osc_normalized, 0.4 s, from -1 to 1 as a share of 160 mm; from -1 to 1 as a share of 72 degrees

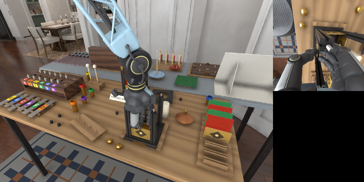R 525 -243 117, 11 -1 -99, 99 -12 11, 2, tips 0 -14 175, 30 12 178, 0 12 177, -30 11 178. Base. Camera 99 -362 541, 81 25 -53, 27 -96 -4

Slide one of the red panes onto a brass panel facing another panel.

[0.005, -0.016, 0.524, 0.000, 0.000, 0.000, 0.85, 0.000, -0.015, 0.001, 0.000, 0.013, -0.001, 0.000, 0.013, -0.001, 0.000, 0.013, -0.002, 0.000, 0.000, 0.000]
